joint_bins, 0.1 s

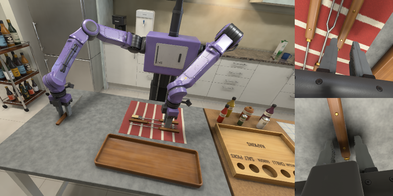R joints 127 53 7 75 -29 -61 3, 495 -545 20, -1 1 -100, 5 -100 -1, 38. L joints 125 0 35 93 -26 -51 -13, 488 26 60, 0 -4 -100, 98 20 -1, 25. Torso joints 783. Base. Camera 1047 -55 584, -82 -5 -56, -13 99 10

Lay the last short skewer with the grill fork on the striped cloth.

127 128 128 128 128 129 128 0 130 133 122 131 138 137 148 67 128 128 128 128
